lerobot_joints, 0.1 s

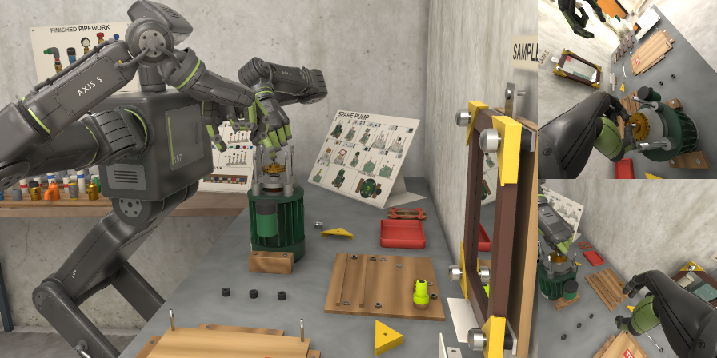R joints 118 84 -82 115 118 -74 6, 373 -283 344, 1 25 -97, 81 56 15, 43, tips 15 18 124, 24 75 125, 6 76 126, -10 40 66, -22 40 60. L joints 100 31 -74 134 78 -79 36, 331 5 247, 22 11 -97, -43 90 1, 2, tips 18 -34 106, 19 -58 108, 6 -45 63, -10 -43 56, -22 -42 51. Torso joints 325. Base. Camera 724 -1034 487, -36 90 -25, 93 36 -5
{"right_j1.pos": 118.2, "right_j2.pos": 84.4, "right_j3.pos": -82.0, "right_j4.pos": 115.1, "right_j5.pos": 117.9, "right_j6.pos": -74.3, "right_j7.pos": 6.2, "right_grip.pos": 44, "right_thumb_x.pos": 15.0, "right_thumb_y.pos": 18.1, "right_thumb_z.pos": 124.3, "right_index_x.pos": 23.8, "right_index_y.pos": 75.4, "right_index_z.pos": 125.4, "right_middle_x.pos": 5.9, "right_middle_y.pos": 75.9, "right_middle_z.pos": 125.6, "right_ring_x.pos": -9.9, "right_ring_y.pos": 40.0, "right_ring_z.pos": 65.9, "right_little_x.pos": -21.8, "right_little_y.pos": 39.5, "right_little_z.pos": 59.6, "left_j1.pos": 99.9, "left_j2.pos": 31.4, "left_j3.pos": -73.5, "left_j4.pos": 133.8, "left_j5.pos": 78.3, "left_j6.pos": -78.7, "left_j7.pos": 36.5, "left_grip.pos": 3, "left_thumb_x.pos": 17.9, "left_thumb_y.pos": -34.1, "left_thumb_z.pos": 105.9, "left_index_x.pos": 19.0, "left_index_y.pos": -58.0, "left_index_z.pos": 107.6, "left_middle_x.pos": 6.3, "left_middle_y.pos": -45.2, "left_middle_z.pos": 62.6, "left_ring_x.pos": -9.8, "left_ring_y.pos": -43.4, "left_ring_z.pos": 55.5, "left_little_x.pos": -22.1, "left_little_y.pos": -41.9, "left_little_z.pos": 50.6, "t1.pos": 324.9, "forward.pos": 0.0, "left.pos": 0.0, "turn_left.pos": 0.0}

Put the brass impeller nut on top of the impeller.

{"right_j1.pos": 118.2, "right_j2.pos": 84.4, "right_j3.pos": -82.0, "right_j4.pos": 115.1, "right_j5.pos": 117.9, "right_j6.pos": -74.3, "right_j7.pos": 6.2, "right_grip.pos": 44, "right_thumb_x.pos": 15.3, "right_thumb_y.pos": 17.7, "right_thumb_z.pos": 124.2, "right_index_x.pos": 23.8, "right_index_y.pos": 75.3, "right_index_z.pos": 125.3, "right_middle_x.pos": 5.9, "right_middle_y.pos": 75.9, "right_middle_z.pos": 125.6, "right_ring_x.pos": -9.9, "right_ring_y.pos": 39.9, "right_ring_z.pos": 65.9, "right_little_x.pos": -21.7, "right_little_y.pos": 39.6, "right_little_z.pos": 59.7, "left_j1.pos": 99.6, "left_j2.pos": 31.7, "left_j3.pos": -73.7, "left_j4.pos": 133.9, "left_j5.pos": 78.0, "left_j6.pos": -78.5, "left_j7.pos": 36.2, "left_grip.pos": 0, "left_thumb_x.pos": 18.3, "left_thumb_y.pos": -39.3, "left_thumb_z.pos": 103.4, "left_index_x.pos": 19.8, "left_index_y.pos": -52.5, "left_index_z.pos": 104.9, "left_middle_x.pos": 6.4, "left_middle_y.pos": -44.8, "left_middle_z.pos": 62.8, "left_ring_x.pos": -9.9, "left_ring_y.pos": -42.7, "left_ring_z.pos": 55.6, "left_little_x.pos": -21.6, "left_little_y.pos": -41.5, "left_little_z.pos": 51.0, "t1.pos": 324.9, "forward.pos": 0.2, "left.pos": -0.1, "turn_left.pos": 0.0}
